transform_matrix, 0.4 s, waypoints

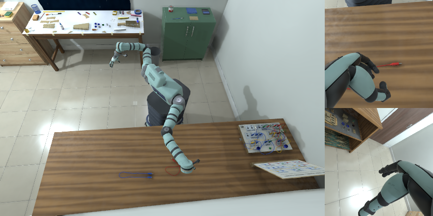R 244 -551 192, -1 -15 -99, 100 -1 -1, 81, tips 13 -10 103, 18 89 104, 3 90 105. L 408 655 145, -29 62 -73, 20 79 59, 13, tips 14 -21 91, 14 -58 91, 5 -36 62. Base. Camera 775 614 1389, -38 -33 -86, -72 69 5
right matrix: 0.008 1.000 -0.014 0.244 0.989 -0.010 -0.149 -0.551 -0.149 -0.013 -0.989 0.192; gripper: 0.081; thumb: 0.013 -0.010 0.103; index: 0.018 0.089 0.104; middle: 0.003 0.090 0.105
left matrix: -0.936 0.197 -0.291 0.408 -0.026 0.786 0.617 0.655 0.350 0.586 -0.731 0.145; gripper: 0.013; thumb: 0.014 -0.021 0.091; index: 0.014 -0.058 0.091; middle: 0.005 -0.036 0.062
base: 0.000 0.000 0.000

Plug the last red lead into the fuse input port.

right matrix: 0.008 1.000 -0.014 0.244 0.989 -0.010 -0.150 -0.551 -0.150 -0.013 -0.989 0.192
left matrix: -0.770 0.473 -0.429 0.383 0.229 0.831 0.507 0.635 0.596 0.292 -0.748 0.117; gripper: 0.014; index: 0.014 -0.057 0.091; middle: 0.006 -0.036 0.063
